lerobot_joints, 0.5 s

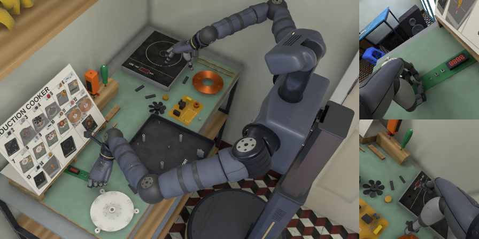R joints 98 58 -107 115 57 -57 61, 548 -224 1023, 0 0 -100, 99 14 0, 96, tips 15 -12 123, 21 106 124, 4 106 125, -13 107 122, -28 104 102. L joints 58 37 -77 71 38 -97 134, 582 367 834, 8 1 -100, 11 -99 0, 3, tips 18 -33 107, 19 -57 108, 7 -44 67, -10 -40 59, -21 -40 53. Torso joints 757. Base. Camera 24 934 2253, 24 -57 -79, -87 -48 8
{"right_j1.pos": 97.9, "right_j2.pos": 57.8, "right_j3.pos": -106.9, "right_j4.pos": 114.5, "right_j5.pos": 57.4, "right_j6.pos": -56.8, "right_j7.pos": 60.6, "right_grip.pos": 100, "right_thumb_x.pos": 15.0, "right_thumb_y.pos": -12.1, "right_thumb_z.pos": 123.1, "right_index_x.pos": 21.1, "right_index_y.pos": 105.7, "right_index_z.pos": 124.2, "right_middle_x.pos": 4.0, "right_middle_y.pos": 106.3, "right_middle_z.pos": 125.3, "right_ring_x.pos": -12.5, "right_ring_y.pos": 106.7, "right_ring_z.pos": 121.6, "right_little_x.pos": -28.1, "right_little_y.pos": 104.4, "right_little_z.pos": 102.2, "left_j1.pos": 57.9, "left_j2.pos": 37.2, "left_j3.pos": -77.2, "left_j4.pos": 70.7, "left_j5.pos": 37.9, "left_j6.pos": -96.7, "left_j7.pos": 133.7, "left_grip.pos": 3, "left_thumb_x.pos": 18.0, "left_thumb_y.pos": -32.6, "left_thumb_z.pos": 107.0, "left_index_x.pos": 19.4, "left_index_y.pos": -56.8, "left_index_z.pos": 108.3, "left_middle_x.pos": 6.7, "left_middle_y.pos": -43.7, "left_middle_z.pos": 66.6, "left_ring_x.pos": -9.8, "left_ring_y.pos": -40.5, "left_ring_z.pos": 58.7, "left_little_x.pos": -21.4, "left_little_y.pos": -40.2, "left_little_z.pos": 53.2, "t1.pos": 756.5, "forward.pos": 0.0, "left.pos": 0.0, "turn_left.pos": 0.0}

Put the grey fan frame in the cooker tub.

{"right_j1.pos": 97.8, "right_j2.pos": 57.8, "right_j3.pos": -107.0, "right_j4.pos": 114.4, "right_j5.pos": 57.2, "right_j6.pos": -56.8, "right_j7.pos": 60.6, "right_grip.pos": 100, "right_thumb_x.pos": 14.9, "right_thumb_y.pos": -12.0, "right_thumb_z.pos": 123.1, "right_index_x.pos": 21.1, "right_index_y.pos": 105.6, "right_index_z.pos": 124.3, "right_middle_x.pos": 3.9, "right_middle_y.pos": 106.3, "right_middle_z.pos": 125.3, "right_ring_x.pos": -12.6, "right_ring_y.pos": 106.7, "right_ring_z.pos": 121.6, "right_little_x.pos": -28.2, "right_little_y.pos": 104.3, "right_little_z.pos": 102.2, "left_j1.pos": 57.3, "left_j2.pos": 39.6, "left_j3.pos": -77.0, "left_j4.pos": 74.5, "left_j5.pos": 28.5, "left_j6.pos": -85.7, "left_j7.pos": 144.6, "left_grip.pos": 0, "left_thumb_x.pos": 18.6, "left_thumb_y.pos": -46.5, "left_thumb_z.pos": 98.5, "left_index_x.pos": 22.4, "left_index_y.pos": -41.0, "left_index_z.pos": 97.8, "left_middle_x.pos": 6.7, "left_middle_y.pos": -44.7, "left_middle_z.pos": 63.0, "left_ring_x.pos": -9.8, "left_ring_y.pos": -42.3, "left_ring_z.pos": 55.9, "left_little_x.pos": -21.7, "left_little_y.pos": -42.1, "left_little_z.pos": 50.5, "t1.pos": 757.5, "forward.pos": 0.1, "left.pos": 0.0, "turn_left.pos": 0.0}
